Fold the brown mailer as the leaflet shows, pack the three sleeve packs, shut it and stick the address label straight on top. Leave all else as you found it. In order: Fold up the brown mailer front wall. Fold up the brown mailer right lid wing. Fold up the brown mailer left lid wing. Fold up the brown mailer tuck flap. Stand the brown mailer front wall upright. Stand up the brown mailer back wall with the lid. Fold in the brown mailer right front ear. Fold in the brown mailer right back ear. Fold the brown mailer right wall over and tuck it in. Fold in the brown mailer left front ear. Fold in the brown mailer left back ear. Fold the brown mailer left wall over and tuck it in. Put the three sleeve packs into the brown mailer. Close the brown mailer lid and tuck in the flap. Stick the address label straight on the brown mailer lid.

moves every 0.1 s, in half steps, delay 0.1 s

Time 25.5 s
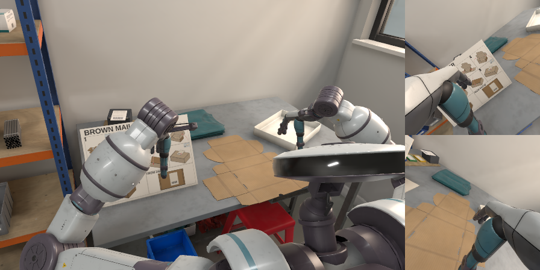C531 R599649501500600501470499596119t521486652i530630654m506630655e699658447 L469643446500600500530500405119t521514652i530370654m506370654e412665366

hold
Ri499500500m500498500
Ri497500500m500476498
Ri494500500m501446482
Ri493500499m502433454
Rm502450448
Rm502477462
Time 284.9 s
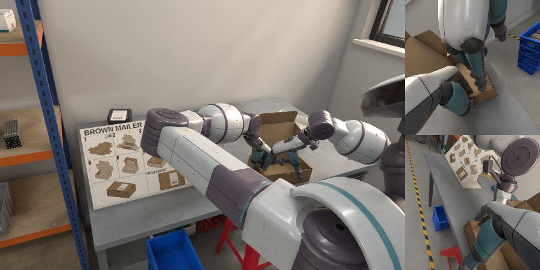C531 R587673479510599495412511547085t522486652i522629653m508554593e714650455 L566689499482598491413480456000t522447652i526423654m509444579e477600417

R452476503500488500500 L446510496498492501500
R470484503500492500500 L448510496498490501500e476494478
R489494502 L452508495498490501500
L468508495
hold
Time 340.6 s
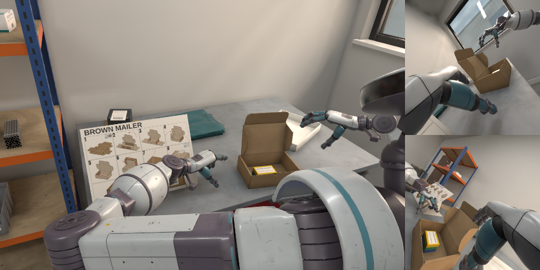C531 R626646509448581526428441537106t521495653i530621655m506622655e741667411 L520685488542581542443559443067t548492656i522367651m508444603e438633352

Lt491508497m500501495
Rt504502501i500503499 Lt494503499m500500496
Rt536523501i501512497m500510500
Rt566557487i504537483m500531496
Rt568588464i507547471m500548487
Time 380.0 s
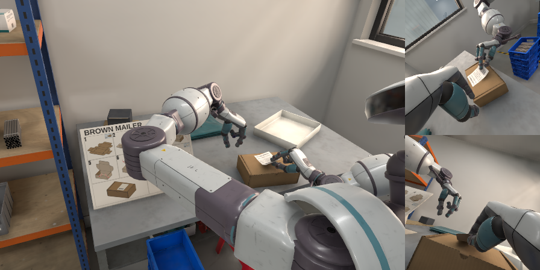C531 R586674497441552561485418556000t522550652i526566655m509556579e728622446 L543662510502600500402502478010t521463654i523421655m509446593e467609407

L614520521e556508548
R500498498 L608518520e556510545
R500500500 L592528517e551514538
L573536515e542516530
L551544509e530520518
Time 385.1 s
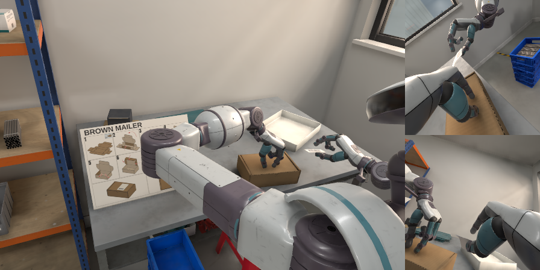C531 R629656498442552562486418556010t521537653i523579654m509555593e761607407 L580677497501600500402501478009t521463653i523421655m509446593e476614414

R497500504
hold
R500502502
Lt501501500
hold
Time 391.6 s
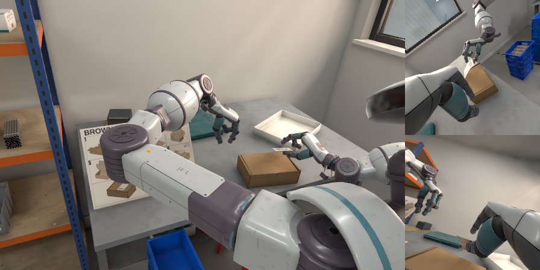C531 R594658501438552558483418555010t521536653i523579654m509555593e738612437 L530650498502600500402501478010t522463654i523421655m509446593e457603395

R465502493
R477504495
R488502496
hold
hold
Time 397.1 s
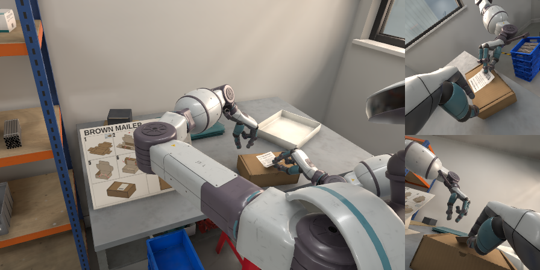C531 R587674496438552558483418555000t522545652i526561654m509556578e730621444 L555664512501600499402501478010t521463654i523421655m509446593e472608412

L591528515e549512537
L571538510e538518528
L548544505e526522516
L532546501e517524509
L516534500e510520503
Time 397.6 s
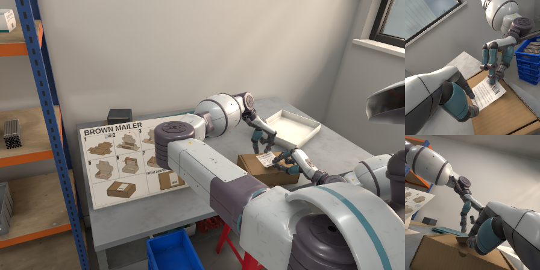C531 R587674496438552558483418555000t522545652i526561654m509556578e730621444 L575674515501600499402501478010t521463654i523421655m509446593e485613421

L508522501e504512501
L502518500
L500516500
L498512500
L498512500
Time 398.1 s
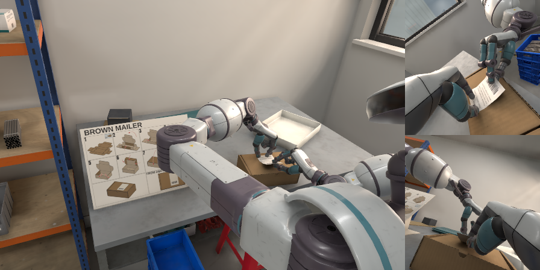C531 R587674496438552559483418555000t522545652i526561654m509556578e730621444 L576677515502600500402502478009t521462653i524422655m509446593e486615422

Li499499500
hold
Rt501506498i501494498
R500498502t500502500i500498500 Lt500501500i499498500
Rt500499500i500501500
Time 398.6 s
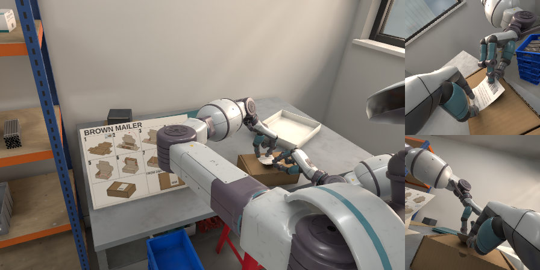C531 R587674496438552558483418555000t522544652i526561654m509556578e730621444 L576677515502600500402502478009t521462653i523422655m509446593e486615422

R500498502
Rt500499500i499504501
Rt500500499i499507501
Rt500498499i498510501 Li499498501
Rt500492500i498516501m500499505
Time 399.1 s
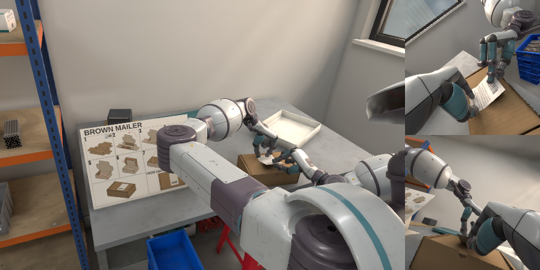C531 R587673496438552558483418555000t521542652i525564655m509556578e730621444 L576677515502600500402502478009t521462653i523422655m509446593e486615422

Rt500490500i498513499m500500507
Rt500490501i499510500m500499510
Lt501501500
Rt501496500m500501504
Rt501498500m500500503 Li499497500
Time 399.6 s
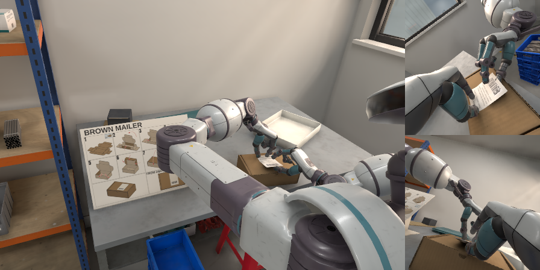C531 R587673496438552559483418555015t521531653i524578655m509555589e730621444 L576677515502600500402502478009t521463653i523422655m509446593e486615422

R502500498t501499500m500500503 Lt501501500
R504500488i500501500
R505500479t501501501m500500502 Li499497501
R509500467 Lt500498500i500501500m500500499
R512498461t502501500 Lt499493499i501507499m500500497
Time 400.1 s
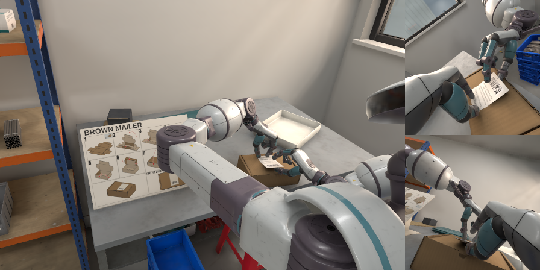C531 R588673494438552559483418555015t520531653i524579655m509555592e730621444 L577677515502600500402502479009t523463653i523421655m509446593e486615422

R518492458 Li501507498m500501496
R530482460t502501500e532486472 Lt499495499i501505499m500500496
R551470483t500502500e551470457 Lt499498499i500501499m500500496
R570460506t499503500e567460439 Lt498505501i499493502m500500503
R586458523t499504500e576458422 Lt498506502
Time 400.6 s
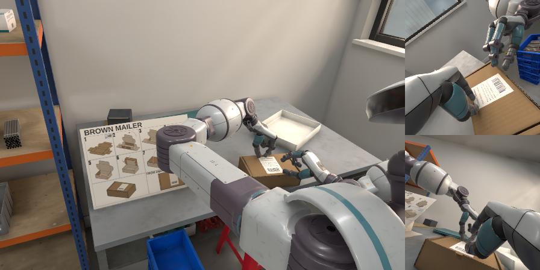C531 R598667486438552559483418555013t522534653i524579655m509555593e741617434 L576677515502600500402501478002t523459652i524427653m509446588e486615422

R592462532e573460416 Lt497507502i499493502
R593466540 Lt497506501i499493502m500500502
R593472544t500501500 Lt497506501
R592472546 Lt497506501i499494502
R587472543 Lt497505501i499494501
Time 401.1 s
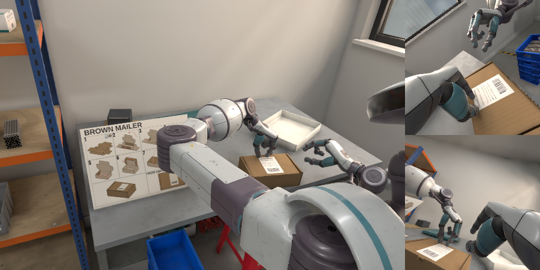C531 R622658495438552558483418555010t522537653i524579655m509555593e758609412 L576677515502600500402502478008t522462653i524423655m509446593e486615422

R557482526
hold
R499502504 Li499495501
hold
hold
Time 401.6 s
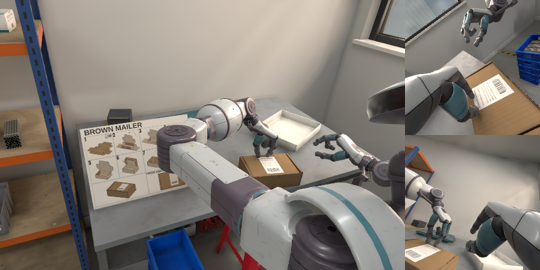C531 R629656498438552558483418555010t522537653i524579655m509555593e761607405 L577677515502600500402502478010t521463653i523420655m509446593e486615422

hold
Li499497500
R497502504
Lt499503500
hold
Li499499501
hold
L498506500
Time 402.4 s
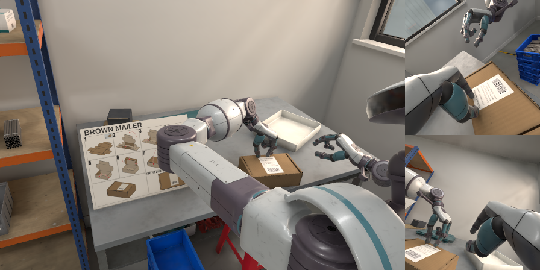C531 R629656499438552558483418555010t522537653i524579655m509555593e761607406 L577677515502600500402502478011t521464653i523420655m509446593e486615422

L500496498500502500500t499501500i499499500
L506484485t500499500
L511474465t501498500i500501500
L512476445t501497500i500502500e468478481
L513490435500502500500t501498500e465480477
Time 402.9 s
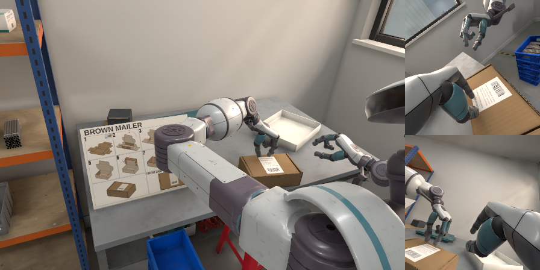C531 R629656499438552558483418555010t522537653i524579655m509555593e761607406 L578674512502600500402502479012t520465653i523419655m509446593e484613420

L514498433i500501499e465486475
L513502435e469496475
L512508445498500500500
L508516459
L506520475
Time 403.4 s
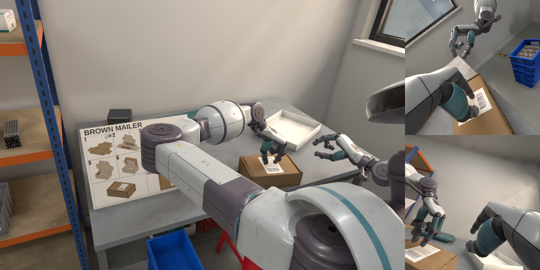C531 R629656499438552558483418555010t522537653i524579655m509555593e761607406 L581673495502600501402502480009t521463653i523421655m509446593e475611414

L501524490
L500522498
L500520500
L500512500
hold
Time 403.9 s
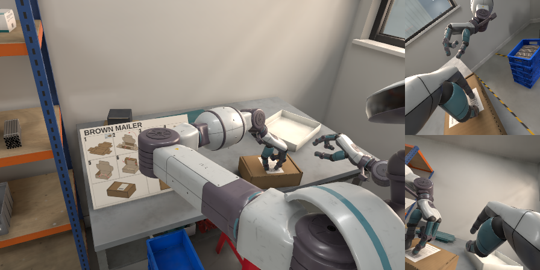C531 R629656499438552558483418555010t522537653i524579655m509555593e761607406 L582677493502600500402502480009t521463653i523421655m509446593e474613413

L500512500
Lt501500500
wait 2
L499510510i500500501
L495508523e509502507
L492506539e518504515
